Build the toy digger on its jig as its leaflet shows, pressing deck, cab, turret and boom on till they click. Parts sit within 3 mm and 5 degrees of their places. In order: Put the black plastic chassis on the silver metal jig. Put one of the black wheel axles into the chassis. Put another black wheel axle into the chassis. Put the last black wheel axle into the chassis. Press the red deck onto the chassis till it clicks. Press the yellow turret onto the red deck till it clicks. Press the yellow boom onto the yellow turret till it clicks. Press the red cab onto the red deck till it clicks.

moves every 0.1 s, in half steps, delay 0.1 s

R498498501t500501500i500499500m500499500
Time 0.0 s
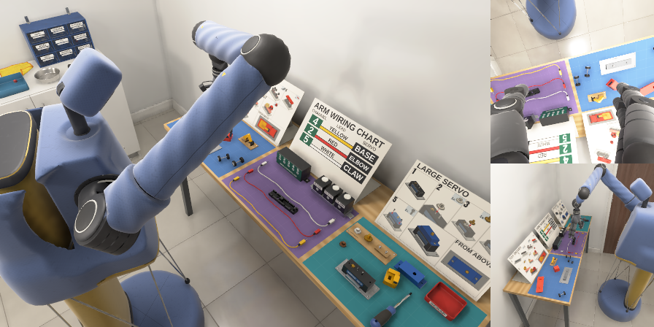C544 R479704537500600500467500594152t500408677i515590678m485590678e512594435

R504506495500504500500t500509500i500491500m500491500
R517520486500508500500t500512500i500488500m500488500
R531536474500514500500t500511499i500489499m500489499
R543548466500522500500t500508499i500490499m500490499
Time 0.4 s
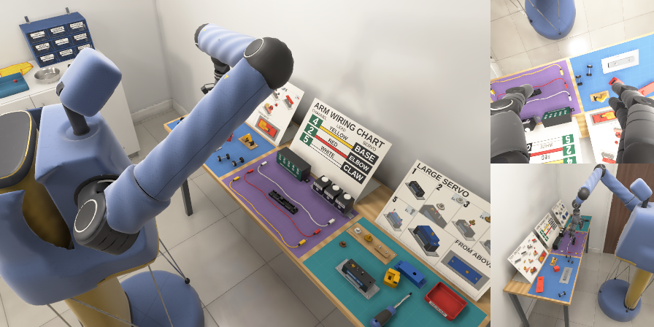C544 R483709534500600500473500596136t500420677i515578678m485578678e516597432

R552556461500528500500t500507500i500489500m500489500
R559562457500532500500t500506500i500488500m500488500e549544460
R558564455500534500500t500506500i500488500m500488500
R557564454501534497500t500507500i500488500m500488500
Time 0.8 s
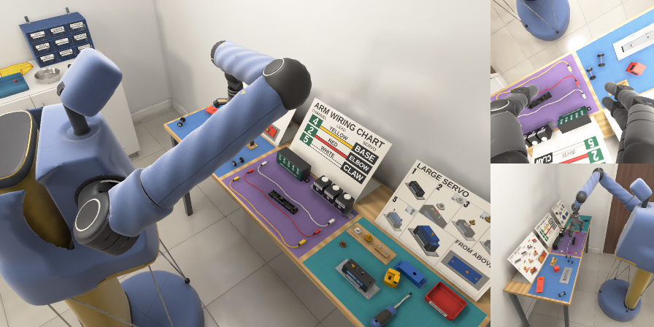C544 R496722525499600501496499600114t500428677i515564678m485564678e526607424

R556562456501534497500t500508500i500488500m500488500
R554560457500536500500t500508500i500488500m500488500
R555560459500536500500t500509500i500488500m500488500e536546460
R555560459499536498500t500509500i500488500m500488500
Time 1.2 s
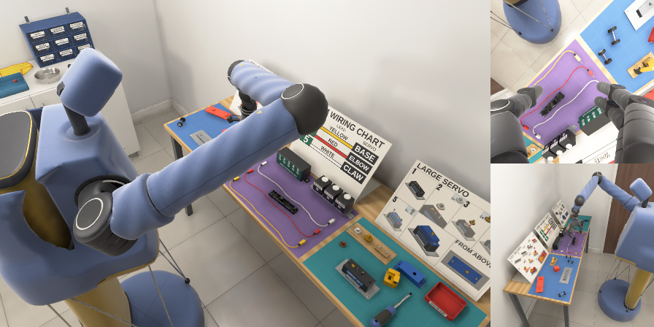C544 R509736516500600501522499598090t500438677i515550678m485550678e535617415

R555560459499534498500t500510500i500488500m500488500
R555560459502534499500t500510500i500488500m500488500
R556560456502536499500t500510500i500488500m500488500
R556560456501536497500t500512500i500494500m500494500e526546459
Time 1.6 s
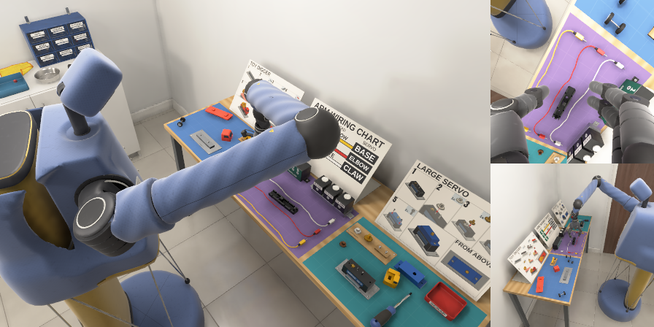C544 R521749506500600502547499588063t500450677i515536678m485536678e542628405

R557564458499534498500t500512500i500495500m500495500e522544461
R557564458499532498500t500512500i500496500m500496500
R555560459501530497500t500512500
R552554461501526497500t500507499i500493499m500493499
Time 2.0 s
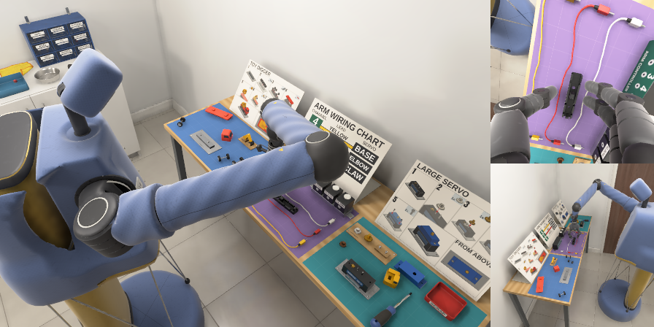C544 R534764497501600501568499574043t500465677i515530678m485530678e547638396

R540544469500520500500t500503500i500499500m500499500
R529532478500516500500t500507498i500495499m500495499
R516518487t500501500i500502500m500502500e505514488
Re502502495
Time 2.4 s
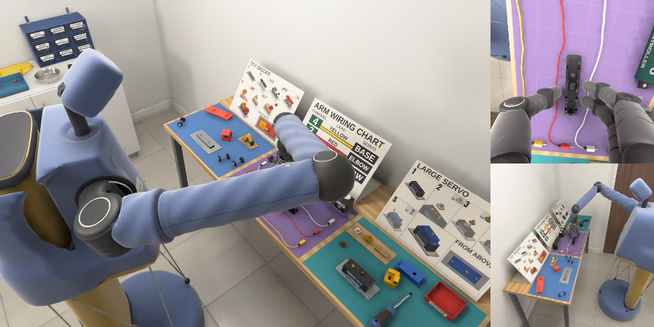C544 R542772491501600501576499565033t500471676i515526677m485526677e549644391

hold
R498496501499502498500
hold
R498498501
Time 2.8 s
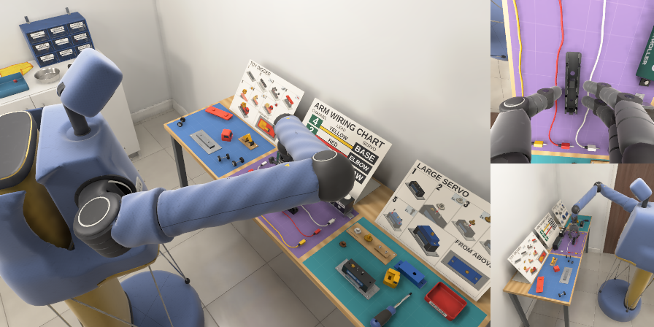C544 R542772491501600501576498565037t500469676i515529678m485529678e549644391

hold
hold
R496496502
R495494503
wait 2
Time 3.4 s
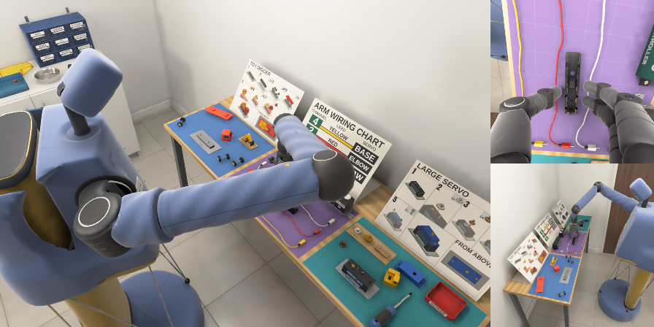C544 R542771491501600501576498565037t500469676i515529678m485529678e549643391

hold
R499500498500498500500
R501504497
R501508497
R499508498500498500500
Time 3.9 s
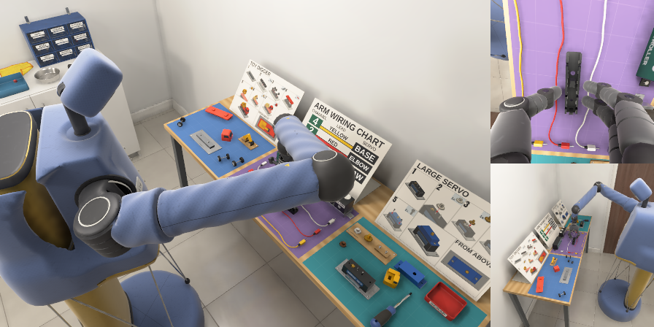C544 R542772491501600501576498566037t500469676i515529678m485529678e549644391

R498508501
R498508501
R498510501502498499500
R498510501
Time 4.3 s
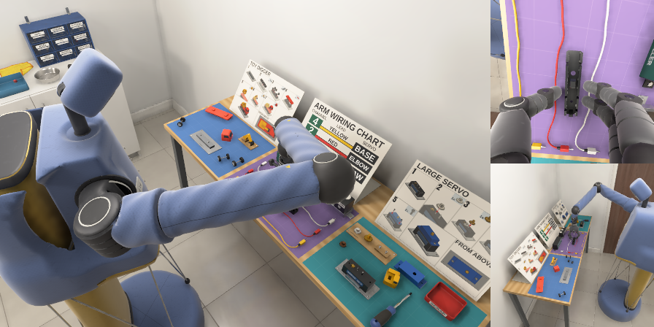C544 R542775490501600501575498566037t500469676i515529678m485529678e550646391

R498508501
R498508501
R496508502
R496510502
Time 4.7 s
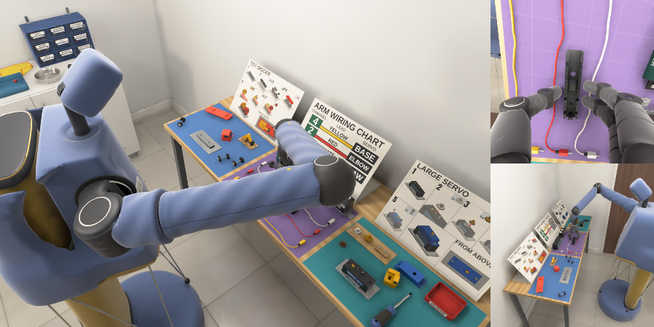C544 R542777490501600502574498567037t500469676i515529678m485529678e550648391

R498510501
R498510501
R498508501
R498506501
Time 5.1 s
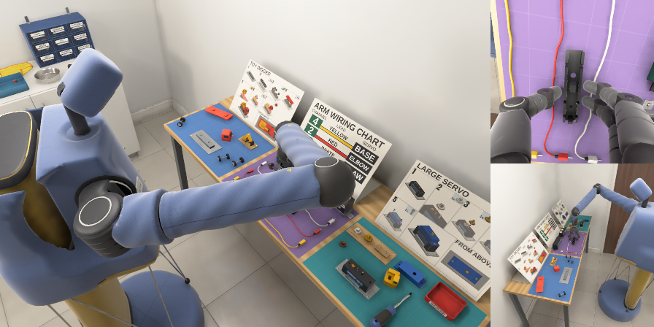C544 R542780491501600502574498567037t500469676i515529678m485529678e550650391

R498504501e500502504
R497504499
R497504499
R498498501
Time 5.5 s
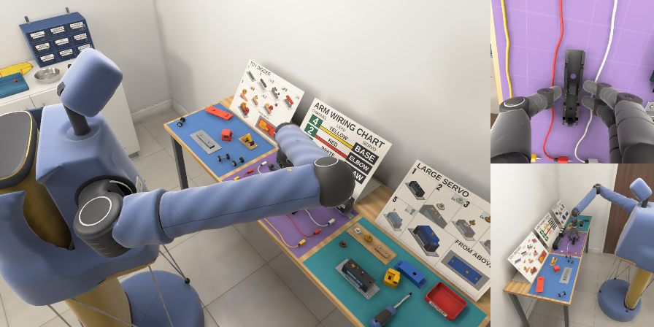C544 R542781490501600502574498567037t500470676i515529678m485529678e550650392

hold
hold
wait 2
Rt500500501
hold
